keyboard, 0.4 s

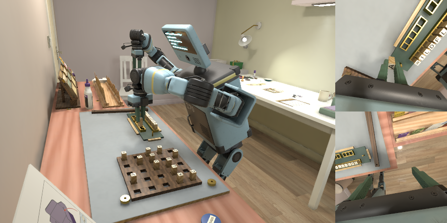R -191 252 1478, 0 100 0, -39 0 92, 110. L -114 411 1000, 0 100 0, 77 0 64, 16. Base. Camera 1509, 2 35 94, 100 -4 0

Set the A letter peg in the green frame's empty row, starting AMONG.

L> d4 f15 w49 e14 x16
